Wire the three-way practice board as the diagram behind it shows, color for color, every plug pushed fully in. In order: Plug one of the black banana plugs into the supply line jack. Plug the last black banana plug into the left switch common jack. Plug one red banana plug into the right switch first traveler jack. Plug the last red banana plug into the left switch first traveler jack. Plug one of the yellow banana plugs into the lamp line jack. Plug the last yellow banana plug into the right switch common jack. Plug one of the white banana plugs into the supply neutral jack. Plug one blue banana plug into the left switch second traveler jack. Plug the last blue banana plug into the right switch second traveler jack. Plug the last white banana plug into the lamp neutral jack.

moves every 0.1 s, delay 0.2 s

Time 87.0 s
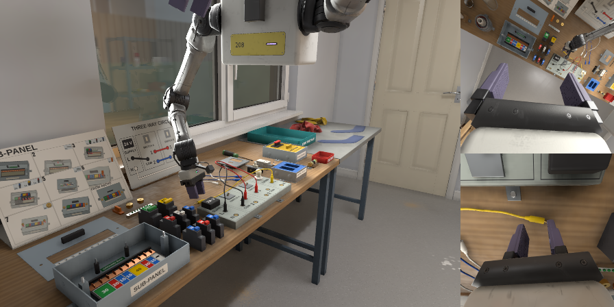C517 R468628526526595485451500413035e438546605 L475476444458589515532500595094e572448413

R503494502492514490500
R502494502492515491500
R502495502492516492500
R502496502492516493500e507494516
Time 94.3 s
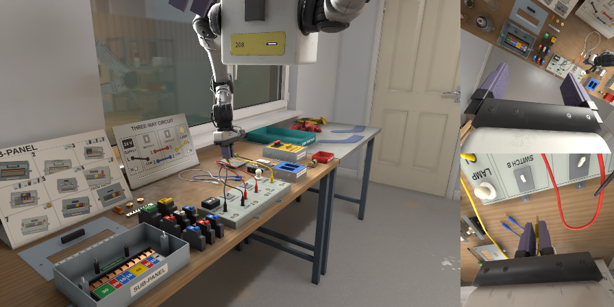C517 R500599555508600495441501419010e493535636 L475476444458589515532500595094e572448413

R528501494506486509500e518510483
R527502493505485510500e518510482
R528502492504485510500e517509482
R528502491504486511500e517509481
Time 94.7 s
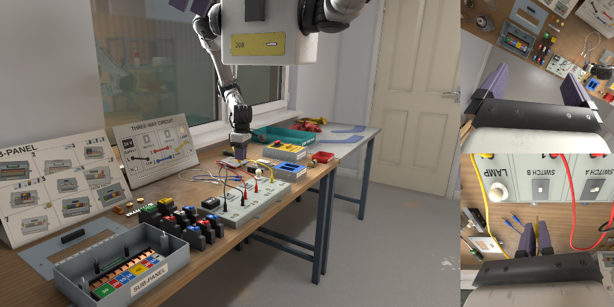C517 R512600553494600505460502408010e501539629 L475476444458589515532500595094e572448413

R527502490504486511500e516508480
R527503489503486511500e515508479
R527504488502486511500
R526506487501486511500
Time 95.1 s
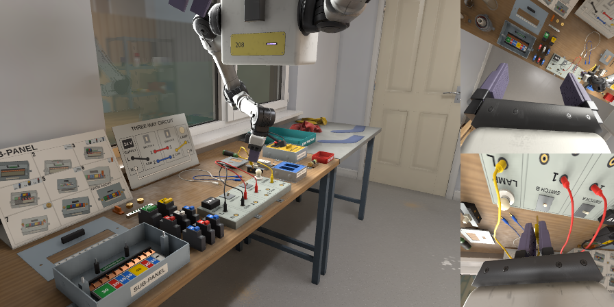C517 R524601549476597507481502402010e508543620 L475476444458589515532500595094e572448413

R524509487501486511500
R521513487501486511500
R516519489500486512500
R510523491499487511500
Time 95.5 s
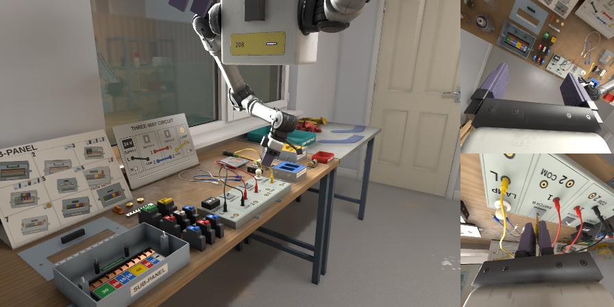C517 R535604543458591502502503400010e514546610 L475476444458589515532500595094e572448413

R504524494499489509500
R500521497499492506500e495508487
R499515499499496503500
R499508500
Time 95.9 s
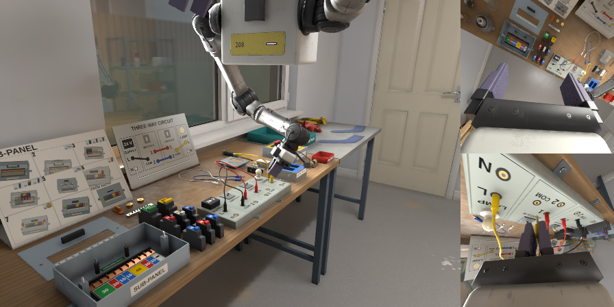C517 R539614540445583492520504402010e514550602 L475476444458589515532500595094e572448413

R500503500
hold
hold
hold
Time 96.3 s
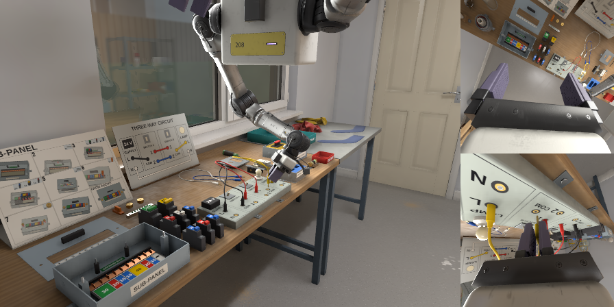C517 R539617539444582490522503402010e514550601 L475476444458589515532500595094e572448413

hold
R500502501501500502500
R500504502501500503500
R501504501
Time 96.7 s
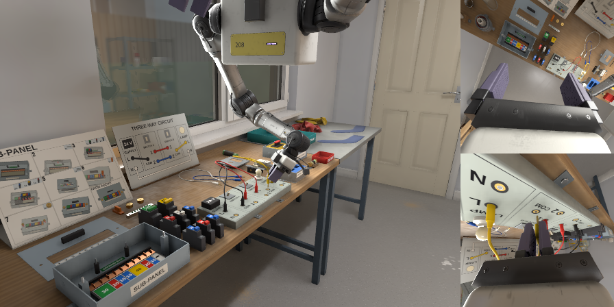C517 R539618540443582491522504402010e514550601 L475476444458589515532500595094e572448413

R500504500
R500504500
R500504500
R500506500
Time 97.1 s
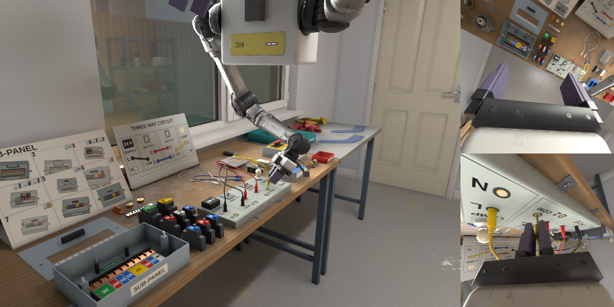C517 R539619540442581491522505402010e514550600 L475476444458589515532500595094e572448413

R500509500501499499500
R500510501
R500511501501500499500
R499511502
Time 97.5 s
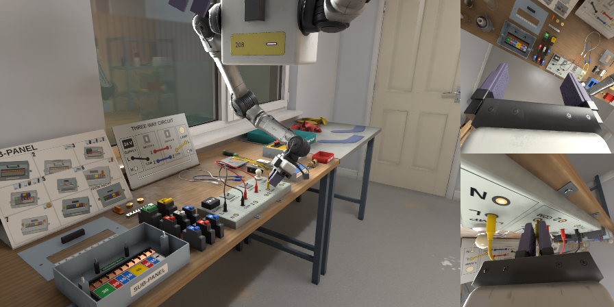C517 R539623540442581491523505403010e514551598 L475476444458589515532500595094e572448413

R499512502502500498500
R499510502
hold
hold
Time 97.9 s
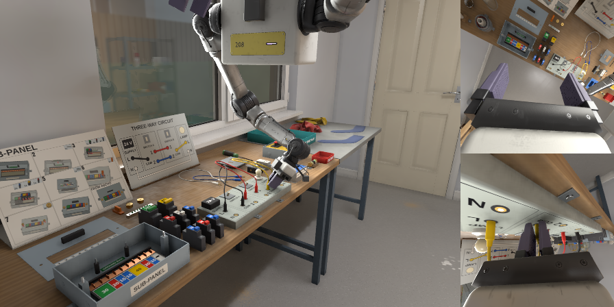C517 R539624540441581492522506403010e515551597 L475476444458589515532500595094e572448413

R500504501501500498500
R500500501501500500510
R500499501501500500509
hold
hold
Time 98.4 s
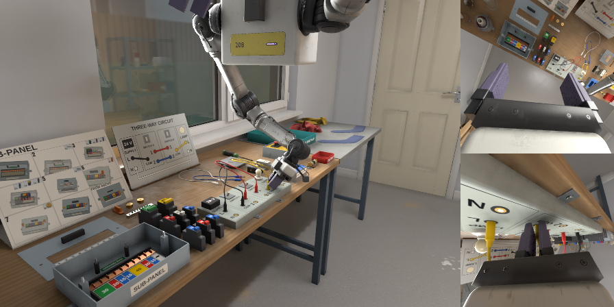C517 R539624540441580492522506403010e515551597 L475476444458589515532500595094e572448413

R501500500500500500500
hold
R500499500500500500513
R502497500
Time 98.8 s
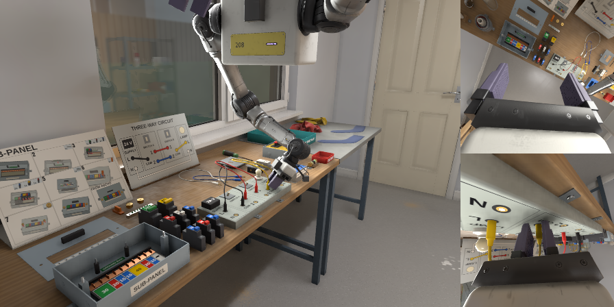C517 R539624540441580492522506403019e515551597 L475476444458589515532500595094e572448413

R506493501
R510483501500501498500
R510474503500502496500e503495512
R505468505501504492500e498494519
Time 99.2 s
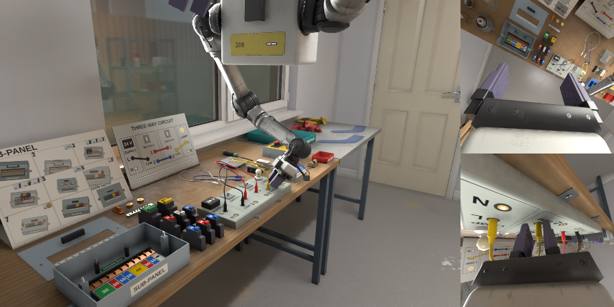C517 R541622540442581492522506403031e517550599 L475476444458589515532500595094e572448413

R498465507502506488500
R490467510502508485500
R483471514501508484500
R477476517501508484500
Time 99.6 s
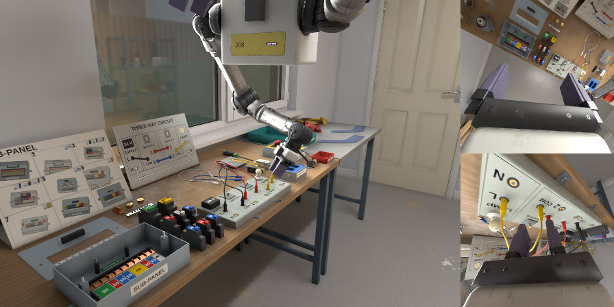C517 R542607543454589498515505401032e515546609 L475476444458589515532500595094e572448413

R474481519501509483500e477490533
R471486520500509483500e472490532
R469490521499509483500e470488531
R469492520499509483500e467486530
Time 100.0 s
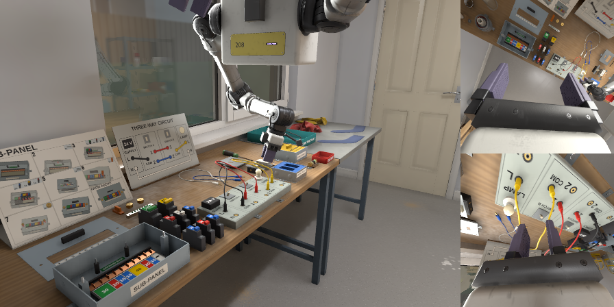C517 R532597550478598503504504400032e505542624 L475476444458589515532500595094e572448413

R468494519498509484500e464485528
R467497519498509484500e460484527
R467499519497509484500e456482525
R468500518496509483500e452478523
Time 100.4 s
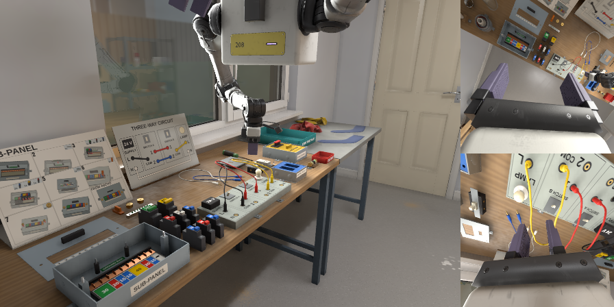C517 R518594559504600502491503400032e489535636 L475476444458589515532500595094e572448413

R468502517496508483500e449476520
R467504516496508484500e447474516
R467507514496509484500
R468510513495509483500
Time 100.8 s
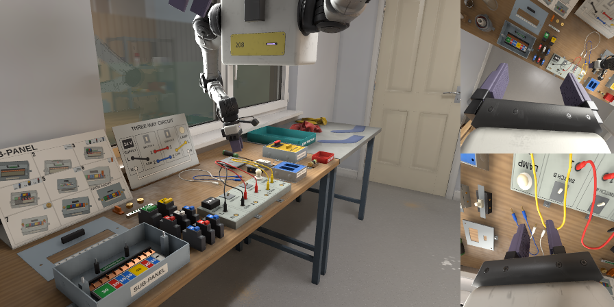C517 R503594566529596495479501402032e467525645 L475476444458589515532500595094e572448413

R468512511494509484500
R469516510494509484500
R472520508493509484500
R475524504493509485500e471497487
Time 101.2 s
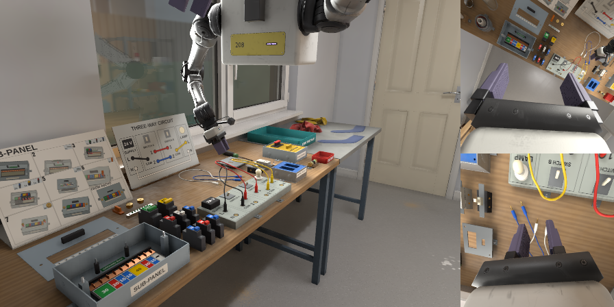C517 R489599572550585483466501406032e445515645 L475476444458589515532500595094e572448413

R480527503494509486500e495509492
R486530501493509486500e516520496
R491530500492508487500
R495524498493507490500
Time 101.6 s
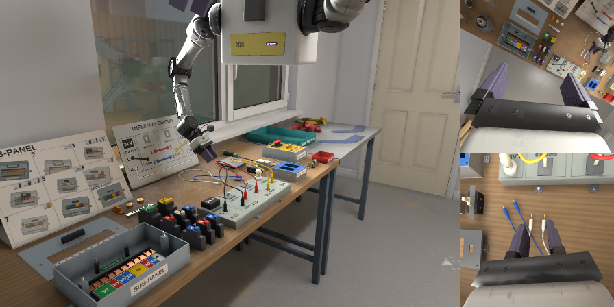C517 R478610574564570468454501411032e441518641 L475476444458589515532500595094e572448413

R498516498495505493500
R500509499
R500503500
hold
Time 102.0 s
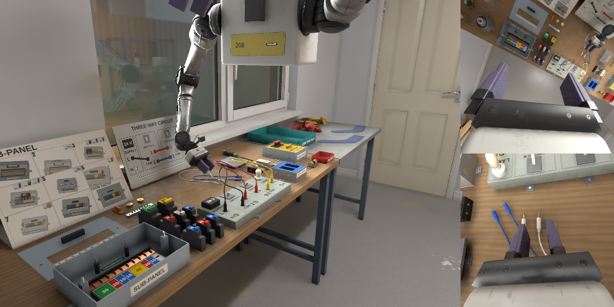C517 R476620573569557456446500416032e449526639 L475476444458589515532500595094e572448413

hold
R505505497500502499490
R510511495500504499500
R515517492500506500500
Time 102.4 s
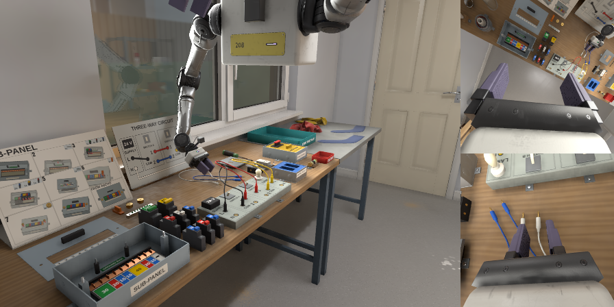C517 R476620573569558456446500416032e450526639 L475476444458589515532500595094e572448413

R515519492500506500500
R512518494500504500500
R506514496
R501509498
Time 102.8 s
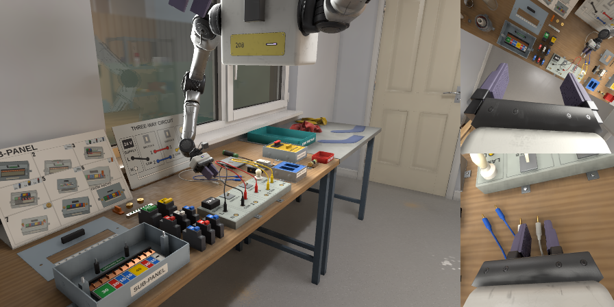C517 R483628570566557450439500420022e458533636 L475476444458589515532500595094e572448414

R500506500
hold
R500502500501500500478
hold
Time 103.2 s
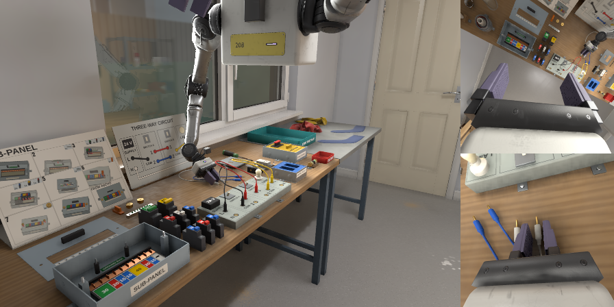C517 R483631569565557450439500421022e460535634 L475476444458589515532500595094e572448413

hold
hold
hold
hold
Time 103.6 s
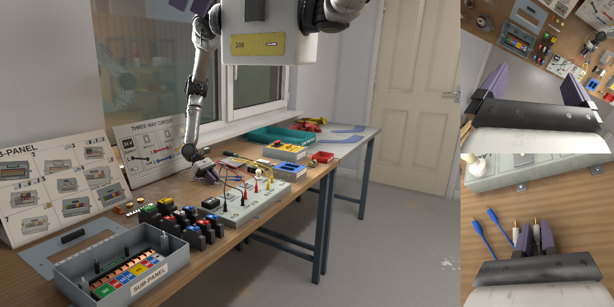C517 R483631568565557450439500421011e459535634 L475476444458589515532500595094e572448413

hold
hold
R500495503501499501500
R496487502502498502500
R489475499504496505500
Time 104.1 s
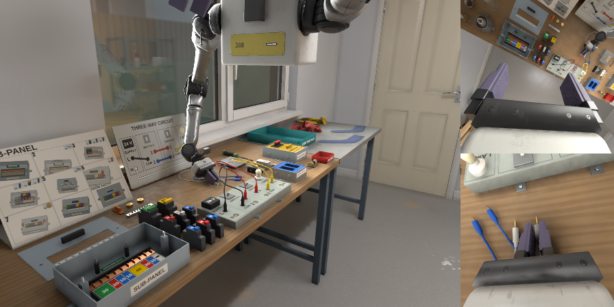C517 R483631569565557450439500421010e459534635 L475476444458589515532500595094e572448413

R484465495506493508500
R482460491507491511500
R483460486507491512500
R485463480508490512500
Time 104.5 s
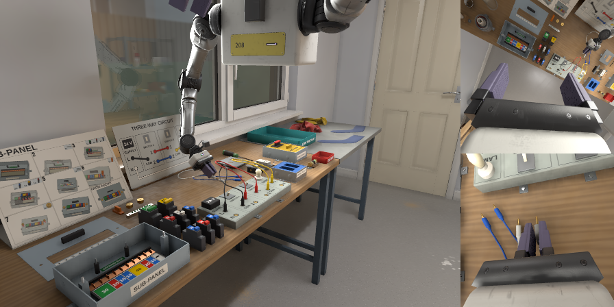C517 R478619568562567460445500416010e442523638 L475476444458589515532500595094e572448413

R486467475508490513500e482495492
R487472468507490514500
R489476465506490514500
R492480460505490515500
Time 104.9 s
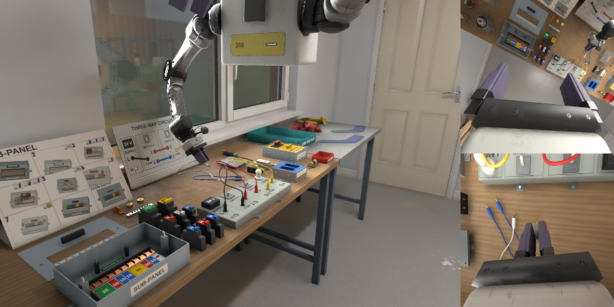C517 R471603558552582477459501409010e432520634 L475476444458589515532500595094e572448413

R496485458505490515500
R500490456505490515500
R502494455504490515500
R506497455503490515500
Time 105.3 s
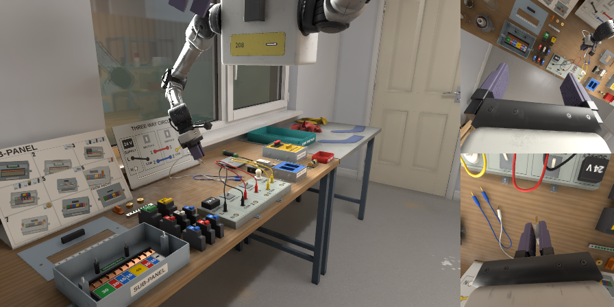C517 R469595541535593490473500404010e434535620 L475476444458589515532500595094e572448414

R509500455503489515500
R512502456503489515500
R514504457502490515500
R517506459501490515500
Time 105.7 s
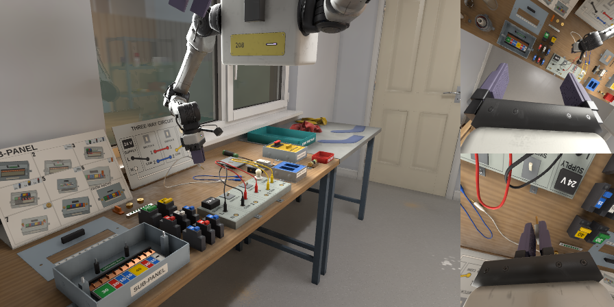C517 R472594521514599499489500401010e441550596 L475476444458589515532500595094e572448413

R519506460500489515500e516514447
R523506461499489515500e517510449
R526506463499490515500e521508452
R530506467498490515500e524506456
